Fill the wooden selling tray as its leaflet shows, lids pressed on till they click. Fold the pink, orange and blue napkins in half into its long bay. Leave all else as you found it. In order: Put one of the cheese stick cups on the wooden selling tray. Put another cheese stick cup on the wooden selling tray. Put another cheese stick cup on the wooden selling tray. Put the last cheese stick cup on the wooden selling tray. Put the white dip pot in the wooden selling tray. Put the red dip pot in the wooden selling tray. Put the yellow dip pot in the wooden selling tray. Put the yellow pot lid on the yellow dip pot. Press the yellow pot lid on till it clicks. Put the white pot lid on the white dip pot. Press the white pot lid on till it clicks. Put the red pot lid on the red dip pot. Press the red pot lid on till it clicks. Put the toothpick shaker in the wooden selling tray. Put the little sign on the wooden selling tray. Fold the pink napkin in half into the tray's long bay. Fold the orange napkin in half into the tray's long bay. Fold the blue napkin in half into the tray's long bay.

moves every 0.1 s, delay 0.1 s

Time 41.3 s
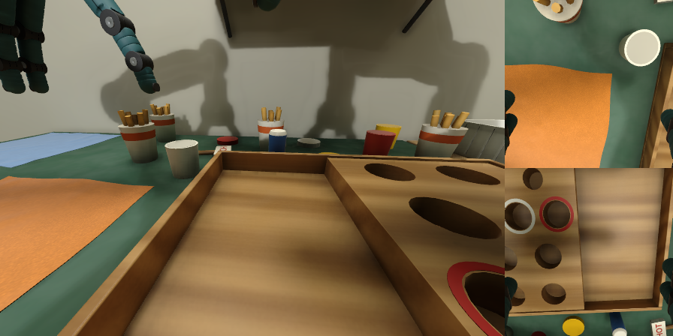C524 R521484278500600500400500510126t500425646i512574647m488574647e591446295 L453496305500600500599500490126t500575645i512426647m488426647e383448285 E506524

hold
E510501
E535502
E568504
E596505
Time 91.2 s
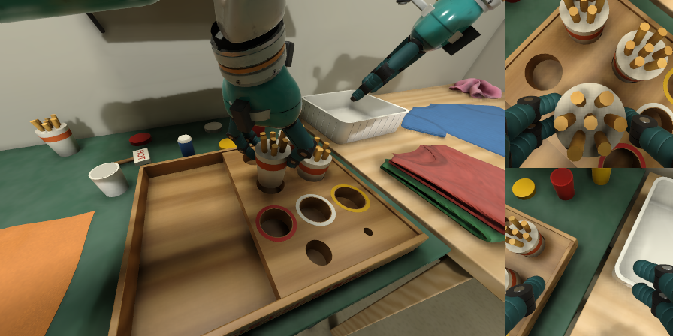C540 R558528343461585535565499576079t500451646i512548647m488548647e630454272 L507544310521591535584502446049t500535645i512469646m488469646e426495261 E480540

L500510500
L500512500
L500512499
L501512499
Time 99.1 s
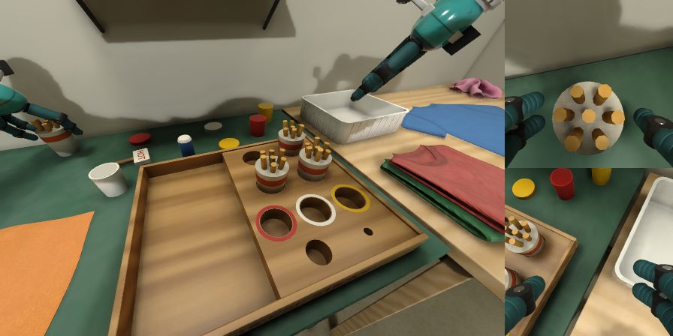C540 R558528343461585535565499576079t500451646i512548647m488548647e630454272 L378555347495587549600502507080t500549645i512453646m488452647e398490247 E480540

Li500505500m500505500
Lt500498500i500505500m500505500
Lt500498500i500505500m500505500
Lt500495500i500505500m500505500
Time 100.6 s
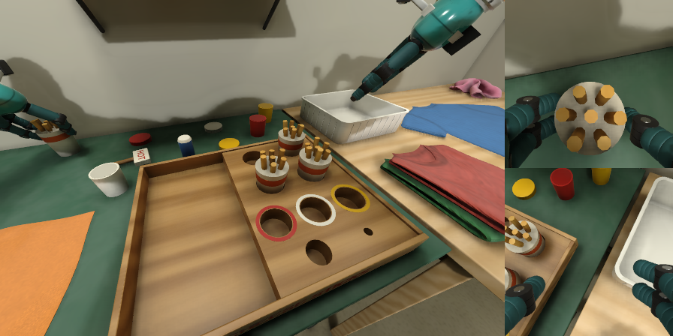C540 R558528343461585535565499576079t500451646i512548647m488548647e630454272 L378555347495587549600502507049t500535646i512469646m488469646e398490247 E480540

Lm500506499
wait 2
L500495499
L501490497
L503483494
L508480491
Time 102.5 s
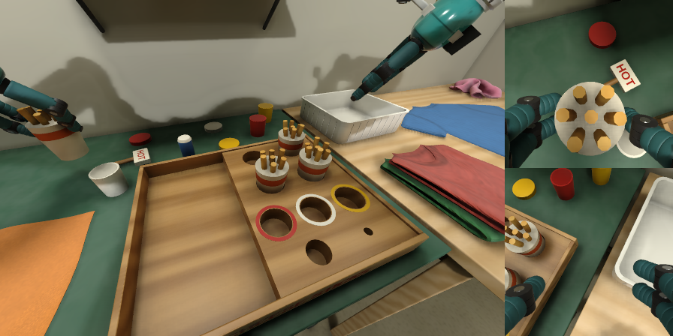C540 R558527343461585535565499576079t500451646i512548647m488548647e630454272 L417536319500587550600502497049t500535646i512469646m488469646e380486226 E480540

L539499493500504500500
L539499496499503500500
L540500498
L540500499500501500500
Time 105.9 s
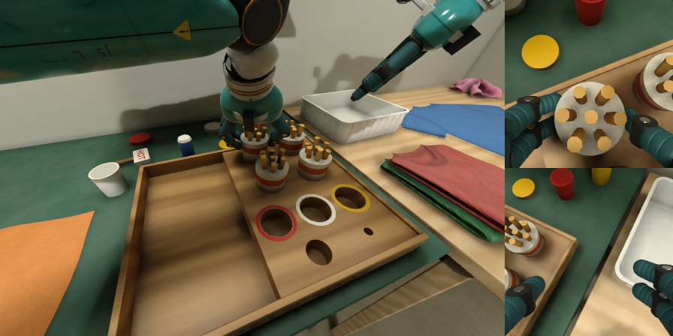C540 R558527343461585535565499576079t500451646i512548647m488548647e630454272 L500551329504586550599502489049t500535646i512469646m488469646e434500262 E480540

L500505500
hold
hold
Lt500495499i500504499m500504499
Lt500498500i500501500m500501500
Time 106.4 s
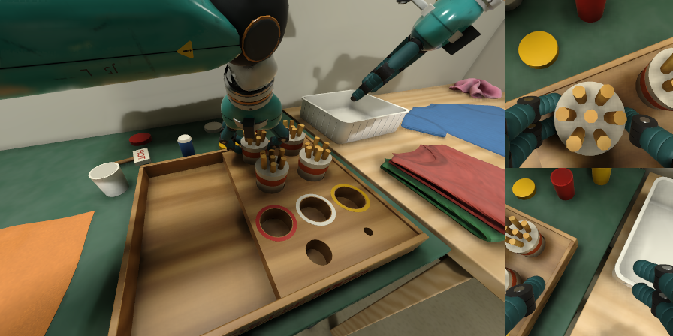C540 R558528343461585535565499576079t500451646i512548647m488548647e630454272 L500552329504586551599502489049t500535645i512468646m488469646e434500261 E480540

Lt500501500i500499500m500499500
Lt500502500i500498500m500498500
Lt500504500i500497500m500497500
Lt500505500i500496500m500495500
Lt500508500i500491500m500490500
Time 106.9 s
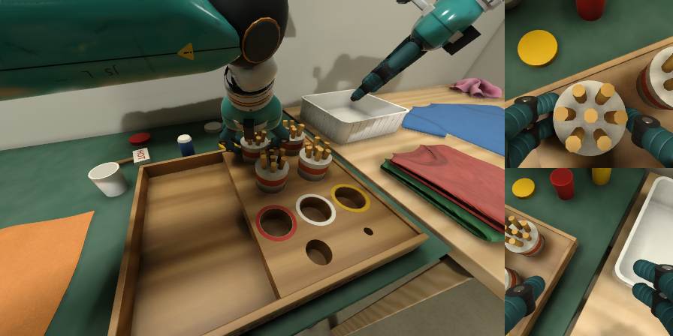C540 R558527343461585535565499576079t500451646i512548647m488548647e630454272 L500553329504586550599502489056t500539645i512466646m488466646e434500261 E480540

Lt500506500
hold
Lt500501500i500497500
hold
hold
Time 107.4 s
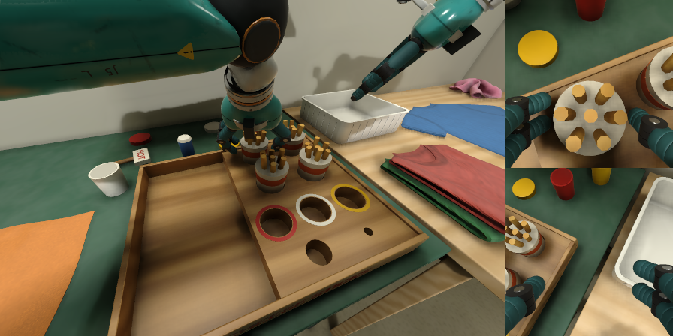C540 R558527343461585535565499576079t500451646i512548647m488548647e630454272 L500553329504586550599502489069t500544646i512458646m488457646e434500261 E480540

L500496498
L500491496t500501500i500498500m500499500
L499482493
L499473491t500502500i500498500m500498500
L497466490i500498500
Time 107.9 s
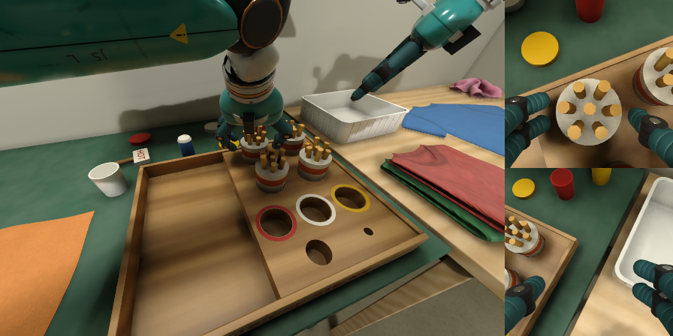C540 R558527343461585535565499576079t500451646i512548647m488548647e630454272 L500548327504586550599502489071t500545646i512457646m488457646e433499262 E480540

L495464490
L488476492498501501500
L480490494495503501500t500501500m500499500
L471498493495503501500e476500491
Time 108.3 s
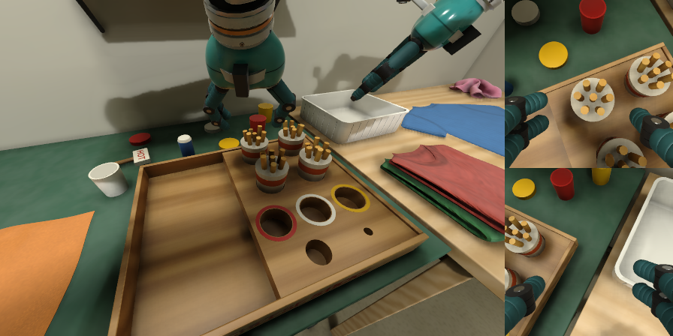C540 R558527343461585535565499576079t500451646i512548647m488548647e630454272 L496535323504587549599502488074t500546646i512455646m488456646e426492263 E480540

L463499491495503500500e469501487
L457500490495504500500e464499484
L453499490495504501500i500499500m500499500e462497481
L450499489495504501500
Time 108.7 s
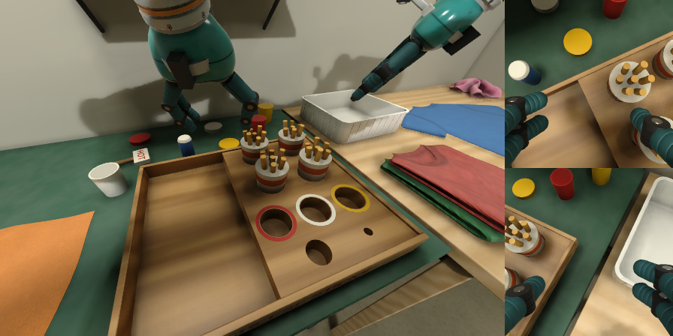C540 R558528343461585535565499576079t500451646i512548647m488548647e630454272 L480534319506591542598502483074t500547646i512455646m488455646e411492256 E480540

L450500489495504501500
L452500490495504501500
L454500491495503501500
L457503493495503501500
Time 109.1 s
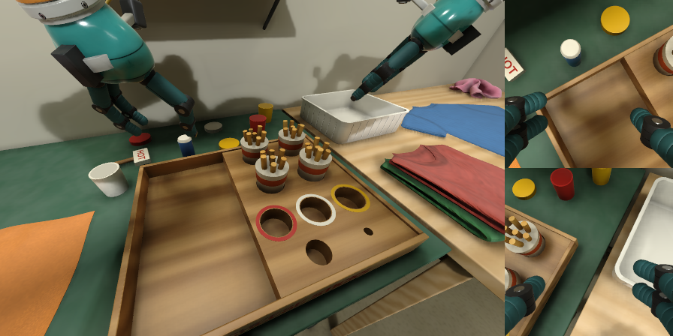C540 R558527343461585535565499576079t500451646i512548647m488548647e630454272 L461534315507593536597502477075t500547646i512454646m488455646e399490248 E480540

L459506494496504501500
L460509495496504501500
L461513495496503501500
L464514497497503501500
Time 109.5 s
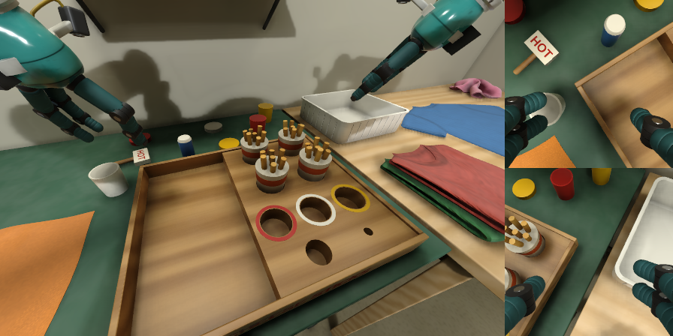C540 R558527343461585535565499576079t500451646i512548647m488548647e630454272 L442537312507595529596502472075t500547646i512454646m488455646e390487239 E480540

L469513498497503501500
L478509498
L487506499499501501500
hold
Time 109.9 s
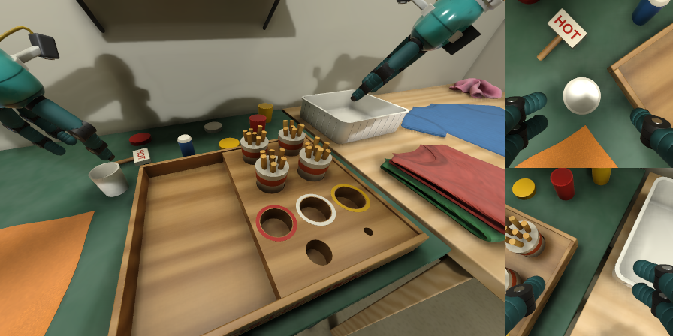C540 R558527343461585535565499576079t500451646i512548647m488548647e630454272 L429542310507597525595501468075t500547646i512454646m488455646e385487233 E480540

L499501500
hold
hold
L500503500
L501506501i500501500m500501500
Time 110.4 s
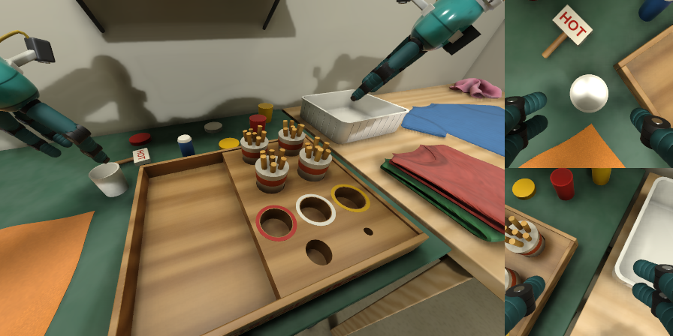C540 R558527343461585535565499576079t500451646i512548647m488548647e630454272 L428543310506597525595502468075t500547646i512454646m488455646e385487233 E480540

L501512503
L501516505t500499500
L501518505t500496500i500503500m500503500
L502518505t500498500i500502500m500502500
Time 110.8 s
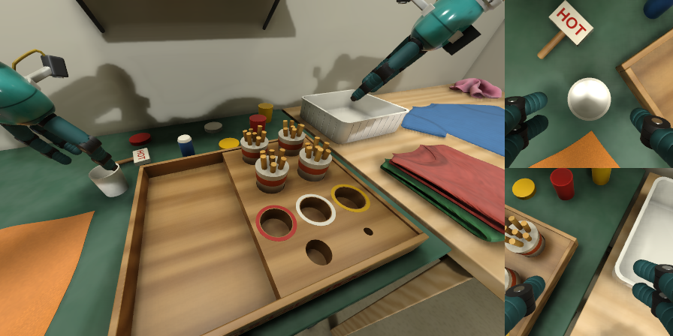C540 R558528343461585535565499576079t500451646i512548647m488548647e630454272 L428548312506597524595502468074t500546646i512455646m488455646e386489233 E480540

L502518504t500497500i500503500m500503500
L501517504t500499500i500501500m500501500
L501513503t500500499
L501508502t500501500
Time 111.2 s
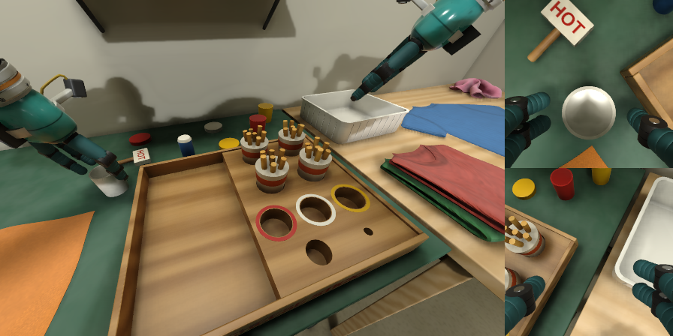C540 R558527343461585535565499576079t500451646i512548647m488548647e630454272 L429556313507597524595502468069t500543646i512457646m488457646e388493235 E480540

L500504501
hold
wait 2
Lt500495500i500505500m500505500
hold
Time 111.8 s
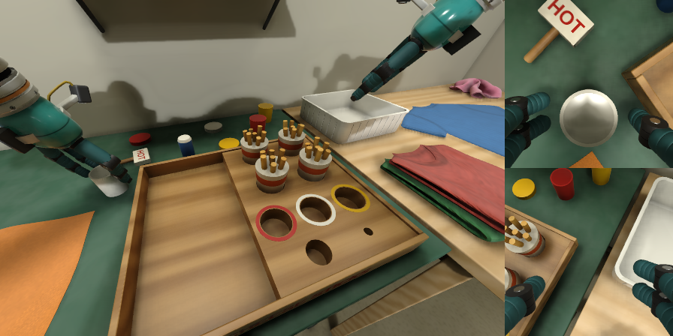C540 R558527343461585535565499576079t500451646i512548647m488548647e630454272 L429557314506597524595502468070t500544645i512457646m488457646e389494235 E480540

Lt500495500i500505500m500505500
Lt500495500i500505500m500505500
Lt500495500i500505500m500505500
Lt500495500i500505500m500505500
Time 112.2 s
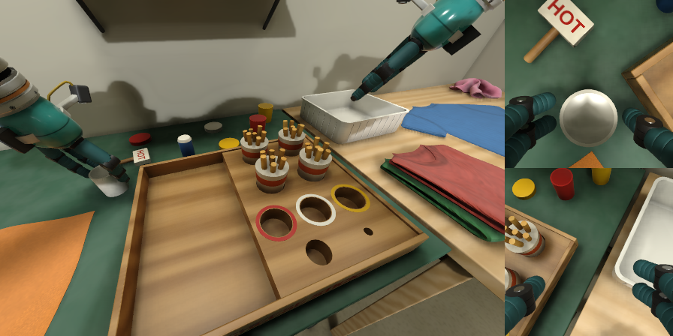C540 R558527343461585535565499576079t500451646i512548647m488548647e630454272 L429557314506597524595502468058t500538646i512463646m488463646e389494235 E480540

Lt500495500i500505500m500505500
Lt500495500i500505500m500505500
Lt500495500i500505500m500505500
Lt500495500i500505500m500505500
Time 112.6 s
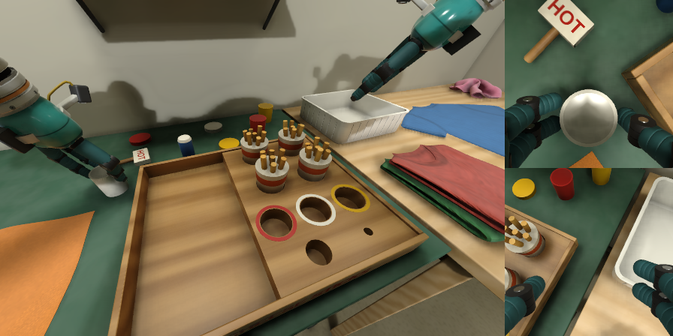C540 R558527343461585535565499576079t500451646i512548647m488548647e630454272 L429557314506597525595502468047t500533646i512469647m488469647e389494235 E480540

Lt500495500i500505500m500505500
Lt500499500i500501500m500501500
Lt500496499i500502499m500502499
Lt500493498i500505499m500505499
hold
Lt500493498m500506499
Li500505499
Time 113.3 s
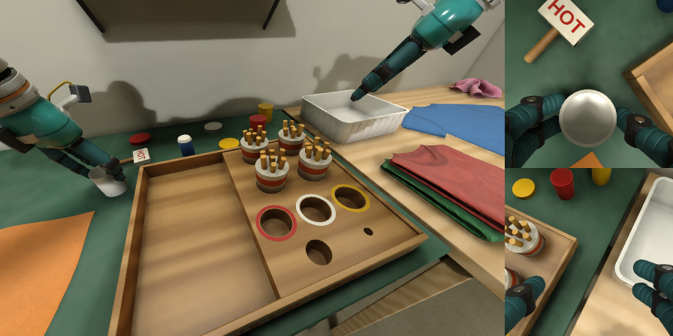C540 R558528343461585535565499576079t500451646i512548647m488548647e630454272 L429557314506597524595502468041t500530645i512472647m488471647e389494235 E480540

hold
hold
L500495500
L500490500
L500483501
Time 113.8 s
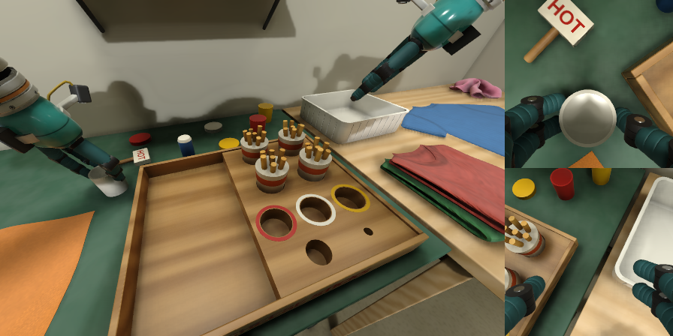C540 R558528343461585535565499576079t500451646i512548647m488548647e630454272 L429556314506597525595502468041t500530645i512472647m488471647e389493235 E480540

L501478500
L508476496
L517478492
L526485488
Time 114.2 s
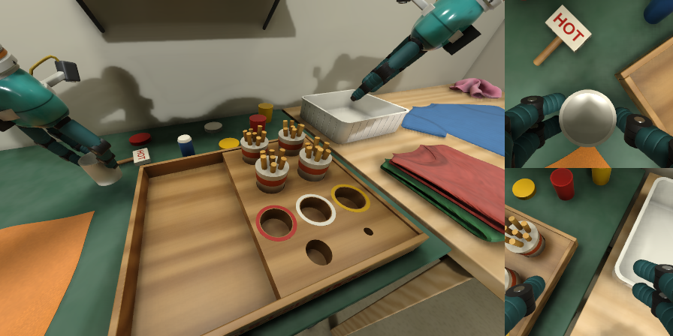C540 R558527343461585535565499576079t500451646i512548647m488548647e630454272 L430548313506597525595502468041t500530645i512472647m488471647e388490236 E480540

L531491486500499500500
L532495485500497500500
L530497485500496500500e509508507
L530498485499496500500
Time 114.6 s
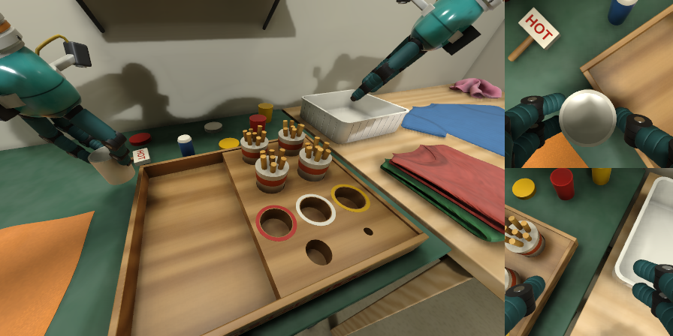C540 R558528343461585535565499576079t500451646i512548647m488548647e630454272 L444543307506597525596502471041t500530645i512472647m488471647e390491239 E480540

L531498484499496500500
L532498484500496500500
L532499485500496500500
L532499486500496500500
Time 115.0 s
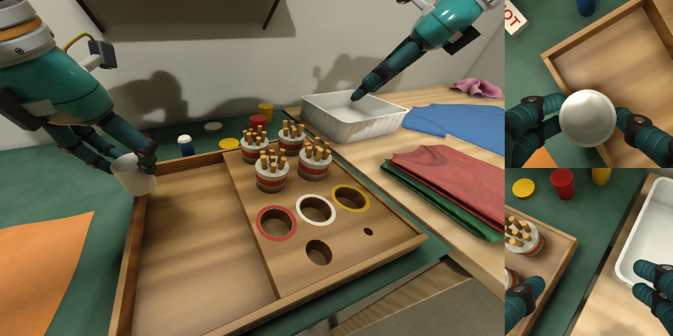C540 R558528343461585535565499576079t500451646i512548647m488548647e630454272 L456542301504597525597502476041t500530645i512472647m488471647e394493242 E480540

L532499486500496500500
L532500487500496499500
L533500488500496499500
L533500489500494500500
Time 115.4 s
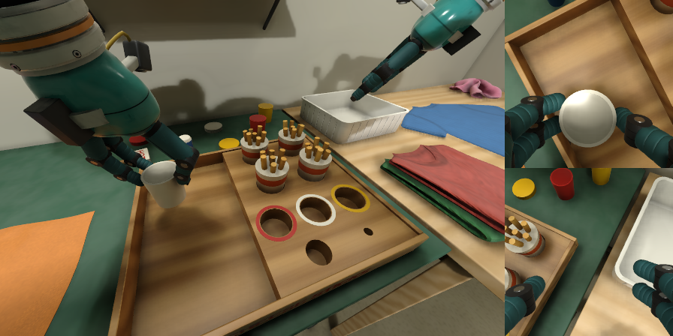C540 R558528343461585535565499576079t500451646i512548647m488548647e630454272 L470542295503596526598502482041t500530645i512472647m488471647e402496248 E480540

L533500489500493500500
L534500489500493500500
L535500489500493500500e531502517
L535501491500492500500e532495518
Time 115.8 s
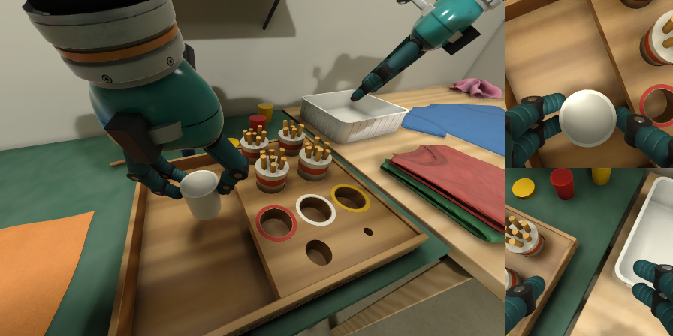C540 R558528343461585535565499576079t500451646i512548647m488548647e630454272 L486542290501596527600501493041t500530645i512472647m488471647e417499256 E480540

L535502494500492500500e532489519
L534501498500493500500e532487517
L532502502500493500500e533493513
L532501506
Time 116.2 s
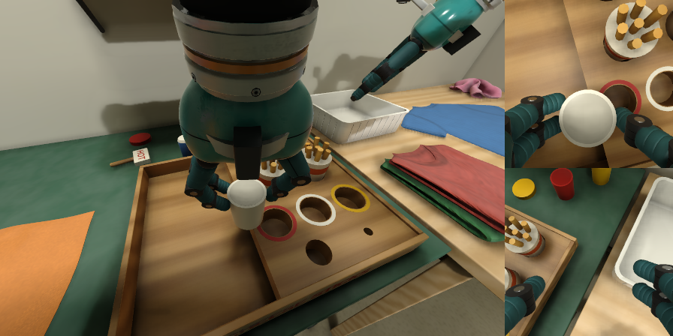C540 R558527343461585535565499576079t500451646i512548647m488548647e630454272 L501543288497596527600501504041t500529645i512472647m488471647e431495263 E480540

L533502509
L533501511500500499500
L532502511
L528504510
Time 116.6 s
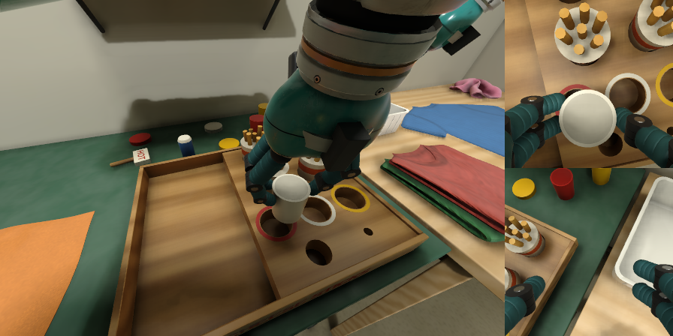C540 R558528343461585535565499576079t500451646i512548647m488548647e630454272 L514544291497596526600501507041t500529645i512472647m488471647e442494265 E480540

L523506508
L516506505
L510505503
hold
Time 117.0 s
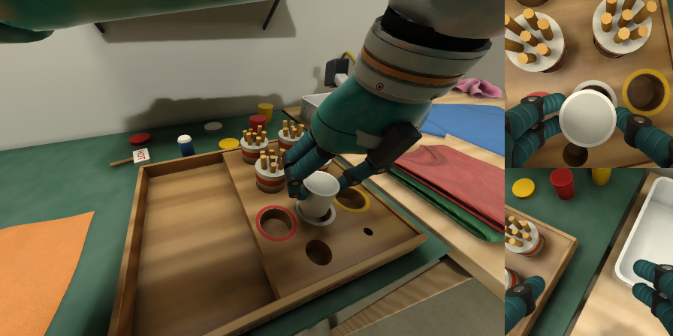C540 R558528343461585535565499576079t500451646i512548647m488548647e630454272 L524546294497596526600501507041t500529645i512472647m488471647e452493266 E480540

hold
hold
L500501500
L500504500
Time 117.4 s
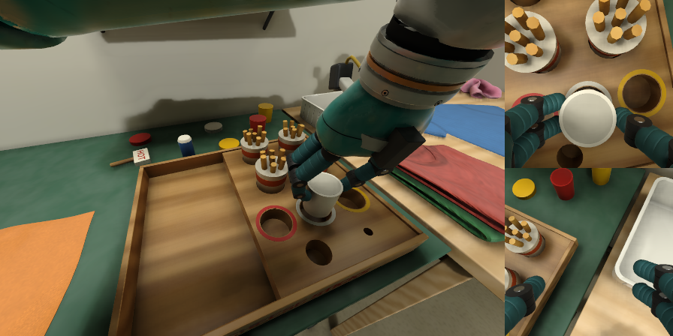C540 R558528343461585535565499576079t500451646i512548647m488548647e630454272 L525547295497596527600501507041t500529645i512472647m488471647e453493266 E480540

L500507500
L500509500
L500511500
L500511500
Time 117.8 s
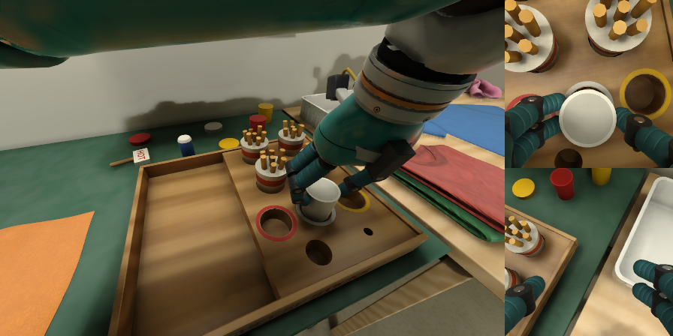C540 R558528343461585535565499576079t500451646i512548647m488548647e630454272 L525551295497596527600501507041t500529645i512472647m488471647e453495265 E480540

L500511500
L500510500
L500508500
L500505500
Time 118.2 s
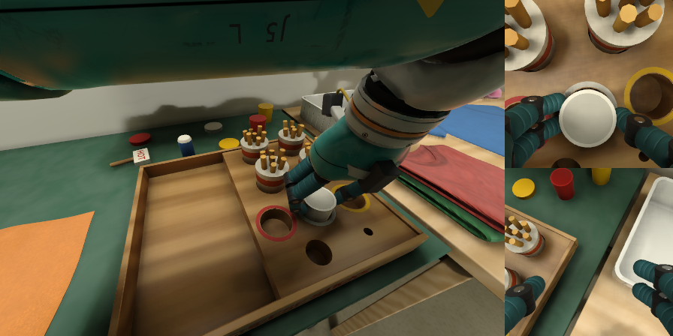C540 R558528343461585535565499576079t500451646i512548647m488548647e630454272 L525555295497596526600501507041t500529645i512472647m488471647e453497265 E480540

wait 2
Lt500495499i500504499m500504499
Lt500498500i500501500m500501500
Lt500501500i500499500m500499500
Lt500502500i500498500m500498500
Lt500503500i500496500m500496500
Lt500504500i500495500m500495500
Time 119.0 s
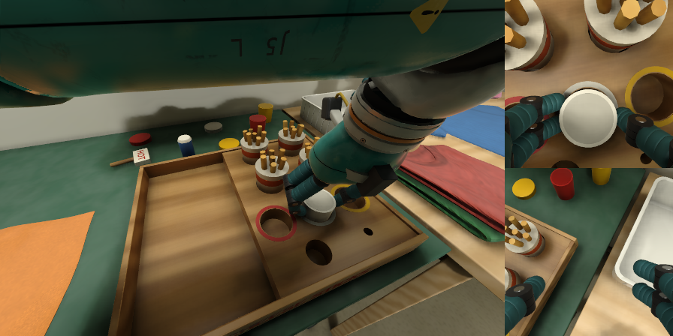C540 R558528343461585535565499576079t500451646i512548647m488548647e630454272 L525555295497596527600501507044t500531645i512471646m488470646e454497264 E480540

Lt500508500i500491500m500492500
Lm500493500
hold
hold
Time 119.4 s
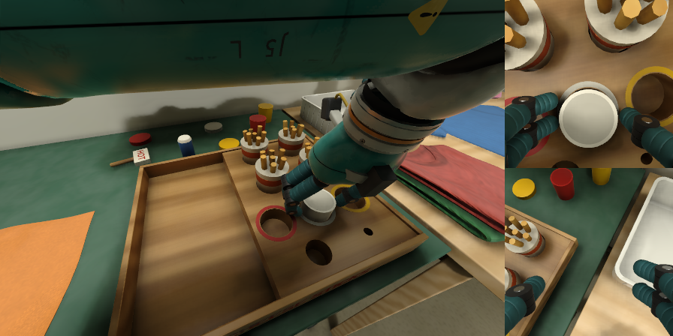C540 R558528343461585535565499576079t500451646i512548647m488548647e630454272 L525555295497596527600501507058t500538645i512463647m488463647e453497264 E480540

hold
hold
R498500501500501500500 L500495499t500501500i500499500m500499500
R495500501500502500500 L500488498t500503500i500497500m500497500
R490500502500504500500 L500479497e500494503
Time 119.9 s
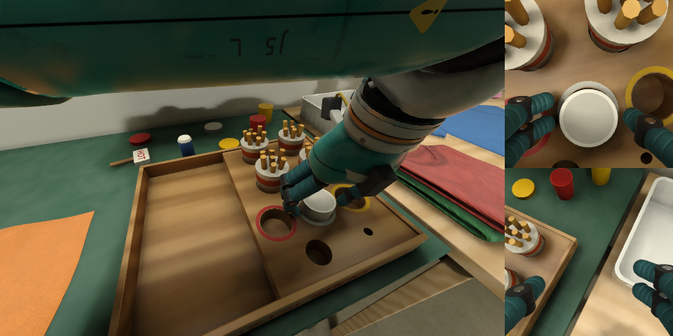C540 R558528343461585535566499576079t500451646i512548647m488548647e630454272 L525555295497596527600501507062t500540645i512461646m488461646e453497265 E480540

R486500503499505500500 L496473496t500503500i500497500m500497500e497492504
R482501504499507499500 L482471493e484491504
R480502505499508499500 L468472491t500502500i500498500m500498500e470489503
R479502505499508499500 L459477488e460481503
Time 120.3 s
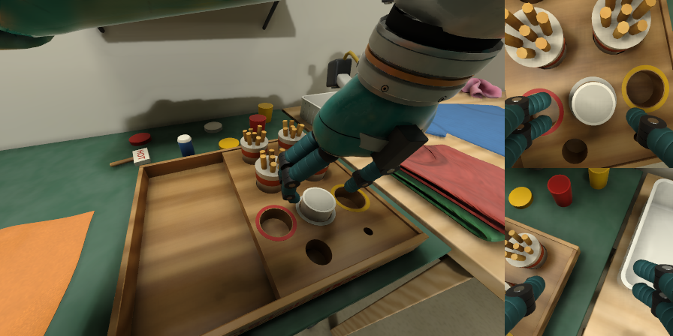C540 R553528345464586537571499570079t500451646i512548647m488548647e628457277 L522544293498596527600501507068t500543645i512458646m488458646e450493266 E480540

R480502505499508499500t500502500e487509517 L456482488m500498500e456478501
R480503505500508499500t500501500i500499500m500499500e486509517 L455486489499499501500t500501500i500499500e455475498
R480504506500508500500 L456489490498499501500t500501500i500499500e457480493
R480504506499508500500 L456490491498500500500e457488488
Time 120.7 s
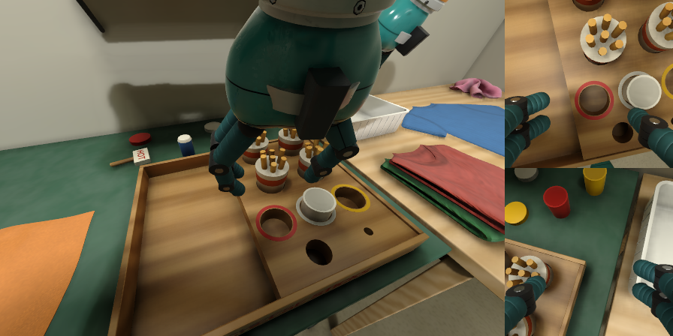C540 R544529347470586541579499561078t500452646i512548647m488548647e622462284 L503535288497596527600501507070t500544645i512457646m488457646e431485266 E480540

R481504507499508499500 L454492492498500500500t500501500i500499500m500499500
R481504507499508499500t500503500i500497500m500497500 L453493494498500500500t500501500i500499500
R481504507499508499500t500499500i500500499m500500499 L452493495498500500500t500501500i500498500m500499500
R481505507499508499500t500503500i500497500m500498500 L452494496498500500500t500501500m500499500
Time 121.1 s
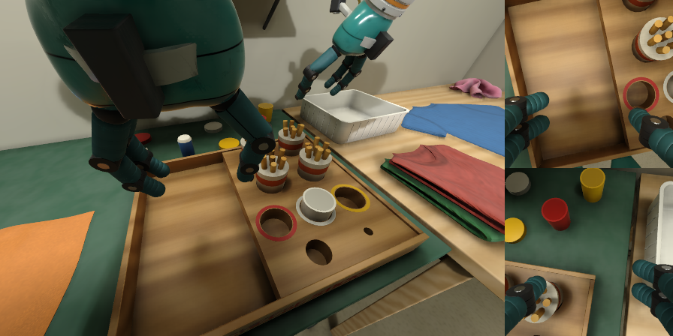C540 R536530351476587543586499551077t500453646i512547647m488547647e615467291 L484531285498597525600501507072t500545645i512456646m488456646e412481260 E480540

R481505507500507499500t500499500i500499500 L453496497498500500500t500501500
R481505508500507500500i500500501m500500501 L453497498m500499500
R481506508499507500500t500499500i500501500m500501500 L453498498498500500500t500501500m500499500
R482507508498507499500 L453499498
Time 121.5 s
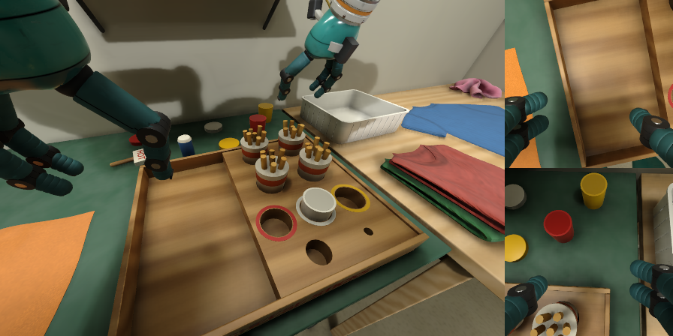C540 R527533354482588545592499539075t500453646i512545647m488546647e604473299 L460529283498598522600501507074t500546645i512455646m488455646e390477243 E480540

R482507509499507499500 L454500500t500501500i500499500m500499500
R482508509499507500500m500499500 L455500502499500500500
R483509509499507500500m500499500 L454501503t500501500m500499500
R483510510499507499500 L454501505499500500500i500499500m500499500
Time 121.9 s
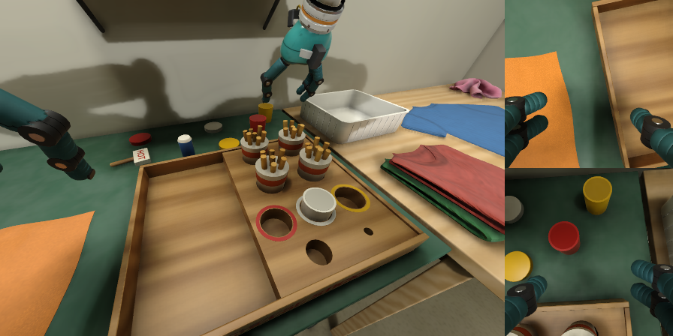C540 R519536358487589544596500529076t500453646i512546647m488546647e593477304 L440529283498598520600501507075t500547645i512454646m488455646e379473228 E480540

R482511510499507499500i500499500 L453502506t500501500
R482512510498506500500t500504500i500497500m500497500 L454502508499499500500m500499500
R483511510498506500500t500499500i500499500m500500499 L454503509
R485510510499506500500t500501500m500500499 L459503509499500501500
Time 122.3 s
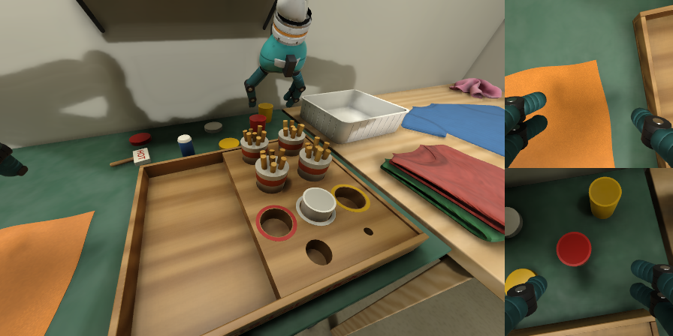C540 R513541362492590543598499521075t500453646i512545647m488545647e585480306 L422530285498598519600501507076t500547645i512454646m488454646e375471218 E480540

R487509509500505500500t500499500i500501500m500501500 L465504508
R491507506500504500500 L475503506499500500500
R495504504 L485502504
R498502502500501500500 L493501502
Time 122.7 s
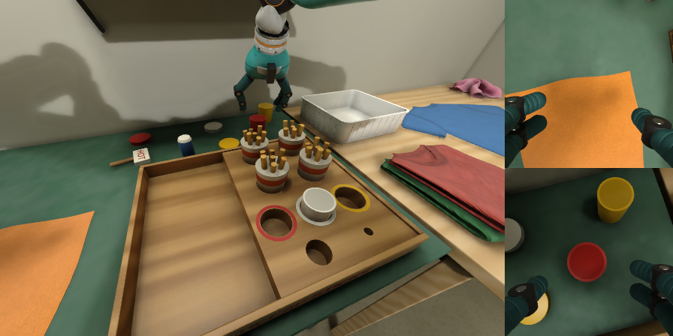C540 R507545366495591542599499513074t500454646i512545647m488545646e575483308 L406532289498599517600501507077t500548645i512454646m488454646e373470213 E480540

L498500500
hold
hold
R500502501
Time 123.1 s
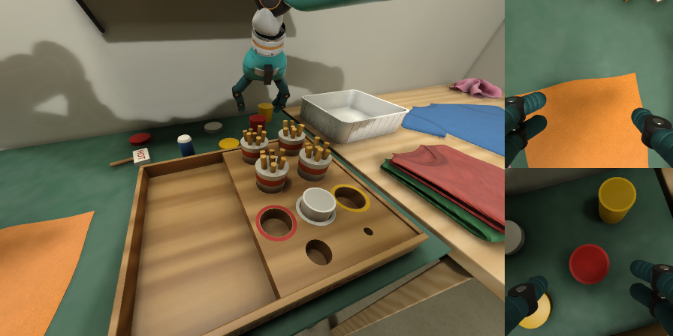C540 R507545366495591542599499512074t500454646i512545647m488545646e575483308 L405532289497599517600501507077t500548645i512454646m488454646e373470213 E480540

R500505502i500499500m500499500
R499509504t500504500i500497500m500497500
R499512506t500501500i500499500m500498500
R499514506t500503500i500497500m500497500
